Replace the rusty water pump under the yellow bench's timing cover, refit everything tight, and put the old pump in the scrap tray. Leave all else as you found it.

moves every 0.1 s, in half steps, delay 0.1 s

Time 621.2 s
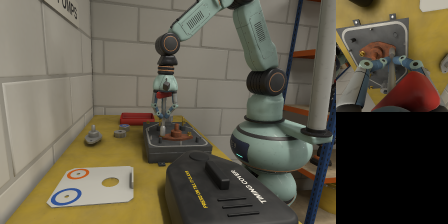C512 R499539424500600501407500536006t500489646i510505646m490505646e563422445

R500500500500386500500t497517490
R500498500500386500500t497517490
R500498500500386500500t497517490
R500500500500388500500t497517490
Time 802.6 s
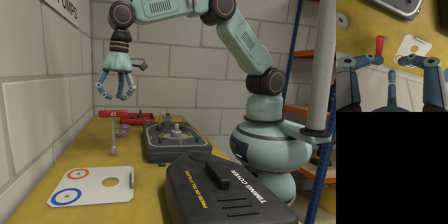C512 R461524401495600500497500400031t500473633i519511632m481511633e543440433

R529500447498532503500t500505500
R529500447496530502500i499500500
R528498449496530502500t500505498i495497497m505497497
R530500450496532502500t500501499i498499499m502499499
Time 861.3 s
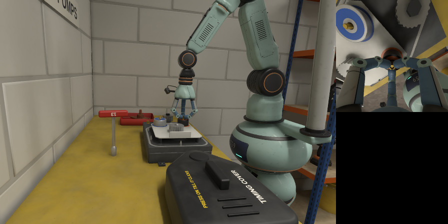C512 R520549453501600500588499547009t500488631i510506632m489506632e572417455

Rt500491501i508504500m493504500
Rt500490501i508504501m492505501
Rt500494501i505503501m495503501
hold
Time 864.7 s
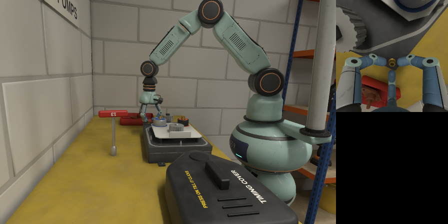C512 R480561475500600501402500482028t500478633i519511632m481511632e541438465

R500514500
hold
hold
Rt500506500i496498500m504498500
hold
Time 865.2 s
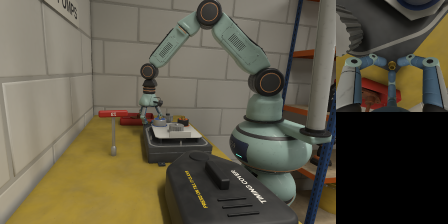C512 R480563475500600501402500482028t500478633i519511632m481511632e540438465

Ri496498500m504498500
Rt500504500i496498500m504498500
Rt500503500i496498500m504498500
Rt500503500i496498500m504498500
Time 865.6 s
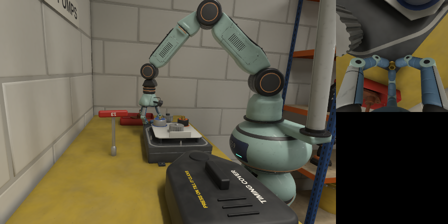C512 R480563475500600501402500482015t500486632i513508632m486508633e540438465

Rt500504500i496497500m504497500
Rt500504500i496497500m504497500
Rt500502498i496498497m504498497
Rt500507494i490494491m510494491
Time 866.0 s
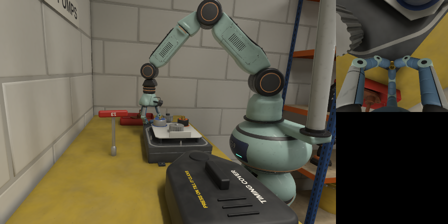C512 R480562475500600501402500482011t500487634i512507634m488507634e540438465

Rt500512490i484490485m516490485
Rt500513490i483490485m517490485
R500496500500496500500
R500480500500486500500
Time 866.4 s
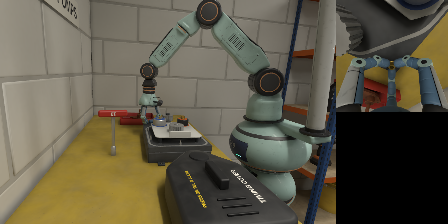C512 R480562475500600501402500481012t500487633i512507633m487507633e540438465

R500458500500470500500
R502434501500440500500
R500416500500414500500
R503414495501402498500
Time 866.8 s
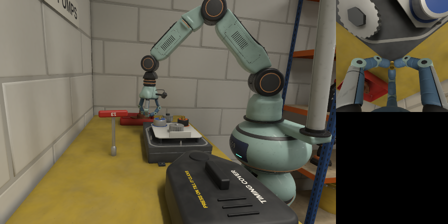C512 R480549476500600500418500442012t500487633i512507633m487507633e547432464

R506422487501400498500
R514440473498400499500
R522458457498400499500
R532478439501400498500
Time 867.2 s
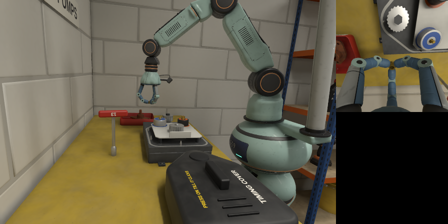C512 R483536470500600500480500402012t500487633i512507633m487507633e555426461

R541492426501400498500
R540502423500402500500
R540508428498402499500
R532524442498402499500
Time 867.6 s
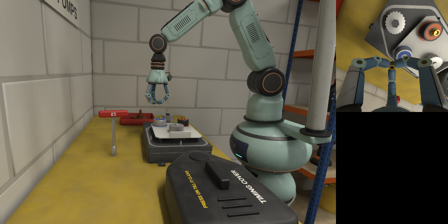C512 R492535454500600501554500416012t500487633i512507633m487507633e562422455

R523540460500406500500
R511548476500420500500
R504546491498438499500
R501528498498466499500
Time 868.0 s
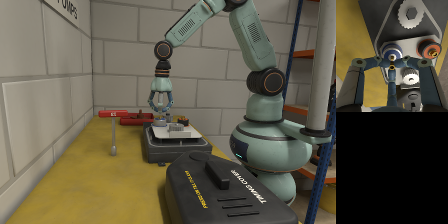C512 R495545448501600500592500461012t500487633i512507633m487507633e559424453

hold
hold
hold
R499502502
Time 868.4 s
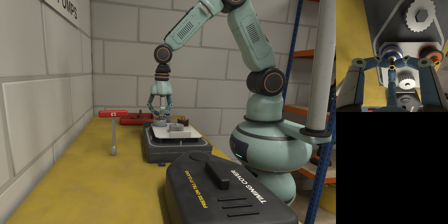C512 R495546448501600500594499466012t500487633i512507633m487507633e558424453

R498506503
R501510503
R500510500
R500510500
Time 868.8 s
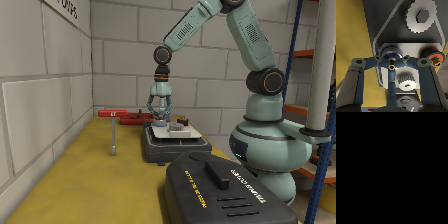C512 R495547448501600500594499465012t500487633i512507633m487507633e557425453

R500510500
hold
hold
hold
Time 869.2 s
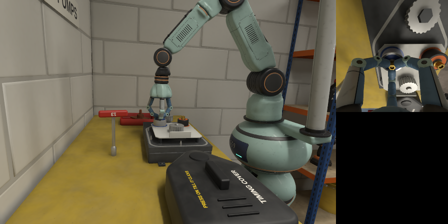C512 R495549448500600500594500465012t500487633i511507633m487507633e556425453

R500502500500546500500
R500502500500592500500
R500502500500608500500
R500502500500610500500
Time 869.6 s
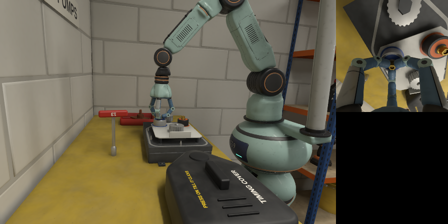C512 R495549448500600500562500421012t500487633i512507633m487507633e556425453

R499502502500608500500
R499500502500610500500
R499500502500610500500
R499500502500608500500
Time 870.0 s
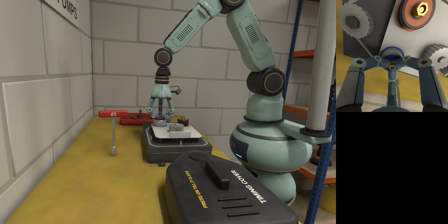C512 R495549448500600500483500401012t500487633i512507633m487507633e557425453

R499500502500608500500
R499500502500610500500
R499500502500610500500
R498500503500610500500
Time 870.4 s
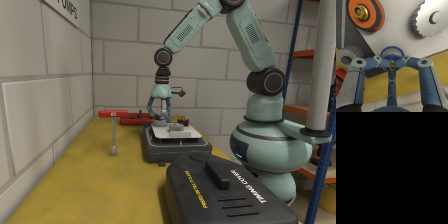C512 R495549448500600501416501445012t500487633i512507633m488507633e557425452

R498500503500610500500
R498500503499610502500
R498500503499610502500
R498500503500610500500
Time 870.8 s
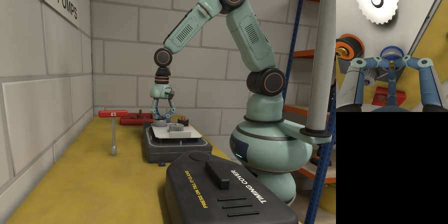C512 R495549448500600500403500525012t500487633i512507633m488507633e556425453

R498500503500610500500
R499500504500610500500
R499500504500610500500
R499500504500610500500
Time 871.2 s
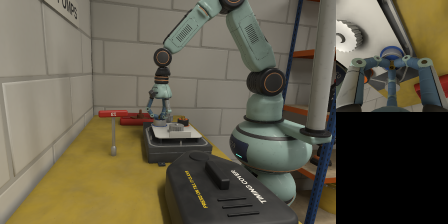C512 R495549448501600500445500584012t500486633i512506633m488507633e556425453

R501500503502608501500
R501500503502610501500
R501500503500610500500
R501500503500608500500
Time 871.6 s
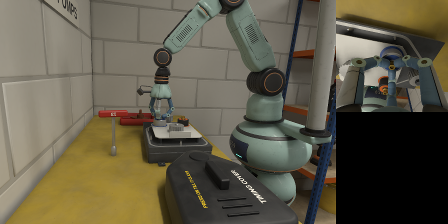C512 R495549448501600500535500594012t500486633i512506633m488507633e556425453

R501500503500608500500
R501500503502602501500
R501500503502564501500
R501500503500522500500
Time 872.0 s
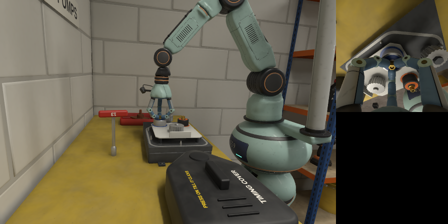C512 R495549448500600501586500551012t500486633i512506633m488507633e556425453

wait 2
Rt500507495i490495493m509495493
Rt500499500i499500500m501500500
Rt500498500i502501500m498501500
R501500503500500500500t500495500i504502500m496502500
Rt500492500i508505500m493505500
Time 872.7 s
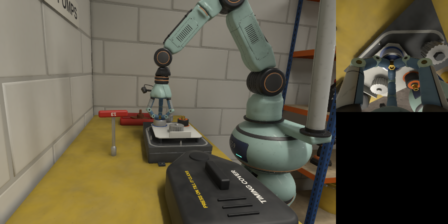C512 R495549448500600500587500550013t500485633i512507633m487507633e556425453

Rm494504500
Ri504503500
Rt500499500m499501500
hold
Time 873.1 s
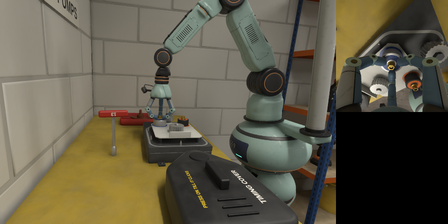C512 R495549448500600500587500550028t500478633i519511633m481511633e556425453

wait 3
R500480500500488500500t500490501i510506502m490505502
R500460500500470500500t500486505i513507506m487507506
R500444500500438500500t500487505
R500436500500408500500t500493504
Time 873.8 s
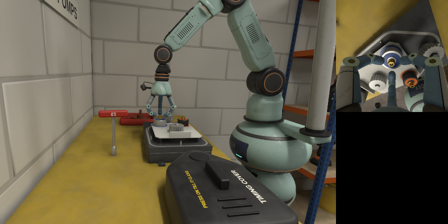C512 R495543448500600500577500564049t500468636i528516636m472516637e561422453

R497434498500396500500
R496440495501394498500i501501500
R488448489501392498500
R480458484500392500500
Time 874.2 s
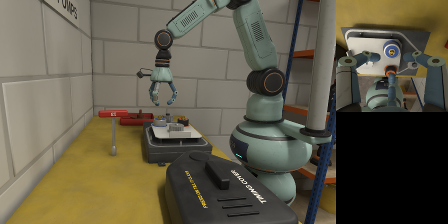C512 R494529447500600501509499600057t500463639i532518639m468518639e567419453

R469472474500392500500
R462482467500394500500
R455490459501394498500
R450494456501392498500
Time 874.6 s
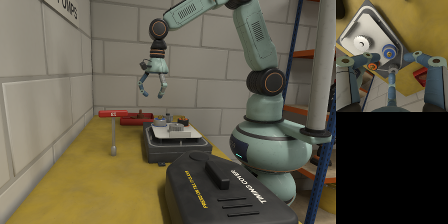C512 R487523441500600501433499575058t500463638i532519638m468518639e562422451

R448498455498392499500
R448498455498390499500
R448496455499390502500
R448496455499392502500
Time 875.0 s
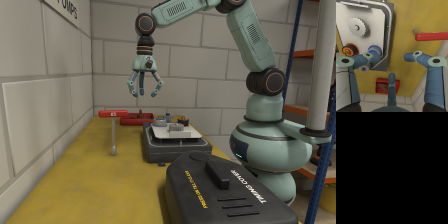C512 R477523433501600501401501511058t500463638i532519638m468518639e555426448

R448496455500390500500
R448498455500390500500
R448498455499390502500
R449498458499390502500
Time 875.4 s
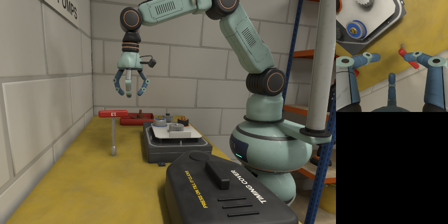C512 R466522423501600501425501434058t500463638i532519638m468518639e546434443

R456506462500392500500
R465518469500394500500
R479532481500402500500
R491536492499418502500
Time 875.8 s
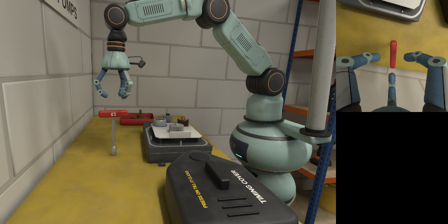C512 R455524414501600501506501400058t500463638i532519638m468518639e536446437

R497524498499452502500
R500508500
R500502500500498500500
R500500500
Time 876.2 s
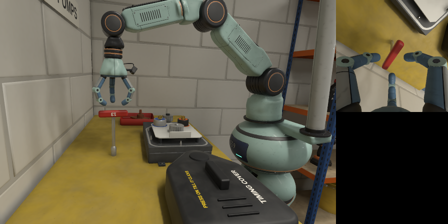C512 R455528413500600500535500406058t500463638i532519638m468518639e536447437

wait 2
Rt500494504i505503504m495503504
Rt500479509i517510509m482510509
Rt500466509i528516509m472516509
Rt500463504i532518504m468519504
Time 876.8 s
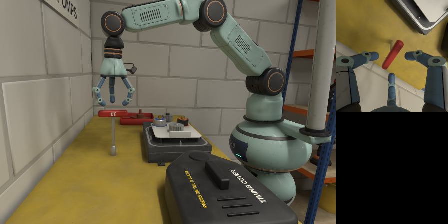C512 R455528413500600500535500406082t500450645i542524645m458524645e536447437

Ri524514500m476514499
Rt500487498
Ri505503499
Rt500498500
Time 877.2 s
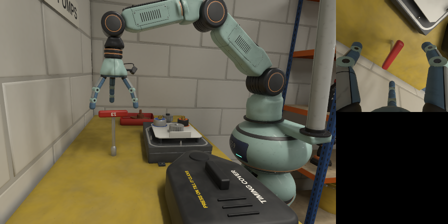C512 R455528413500600500535500406142t500419647i571541647m430541647e536447437

hold
R500508500
R497528501
R497548501t500501500
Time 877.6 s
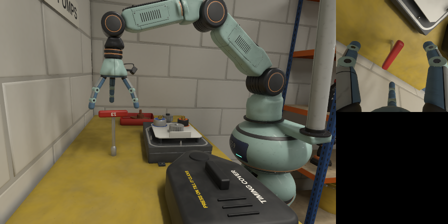C512 R455530413500600500535500406142t500417647i571541647m429541646e535448437

R497564501
R500572500
R500576500
R500570500
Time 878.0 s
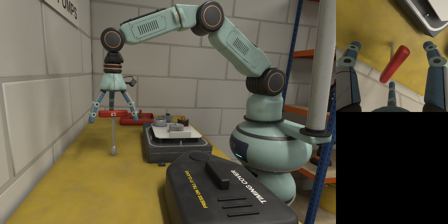C512 R454544413501600500535500406142t500418647i571541647m429541646e532452436

R500558500
R500544500
R500532500
R500516500
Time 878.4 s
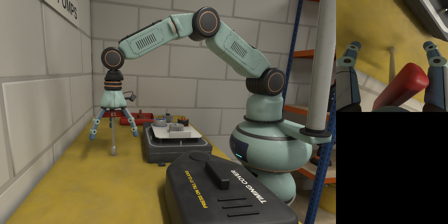C512 R454556413501600500535500406142t500418647i571541647m429541646e529457435

R500506500
R500502500
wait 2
Rt500497498i500500499m502499500
Rt500510503i488493504m514492504
Rt500520507i486492505m514492505
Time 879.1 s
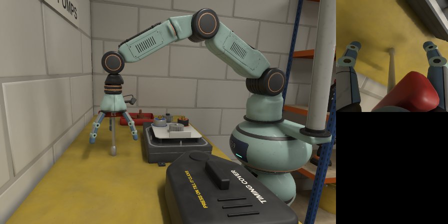C512 R454557413500600500535500406142t500417646i570541647m430540647e529457435

Rt500520506i486492504m514492504
Rt500521504i486492503m514492502
Rt500516502i486492502m514492502
Rt500514501i486492501m514492501
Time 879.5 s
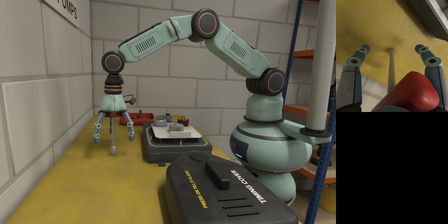C512 R454557413500600500535500406104t500442653i553531652m448530651e529457435

Rt500512500i486492501m514492500
Ri486492500m514492500
Rt500508499i488493499m512493499
Rt500508498m510494498
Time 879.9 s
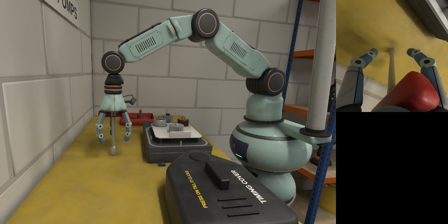C512 R454557413500600500535500406070t500456654i537522653m464521652e529457435

Rt500508497i494497498
Rt500524495i480488495m518489495
Rt500523495m520488496
Ri484490496m517490497
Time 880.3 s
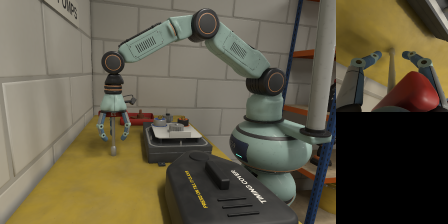C512 R454557413500600500535500406047t500468651i528516651m474515650e529457435

Rt500511498i491495498m508496499
Rt500505498i495497498m503499498
Rt500506497i492496496m507496496
Rt500509495i488493493m512493492
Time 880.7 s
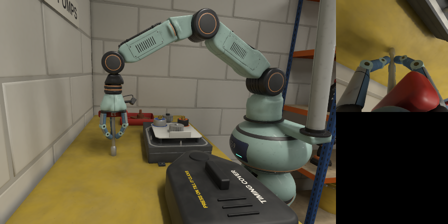C512 R454557413500600500535500406010t500487647i511506647m489506647e529457435

Rt500509495
Rt500507496i492495495m509495494
Ri492496495
hold
Rm509495495
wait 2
R500476500500498500500t500510495i487493492m514492492
R500446500t500511494i486492491m515491490
R500408500500498500500t500513493i484491489m516491489
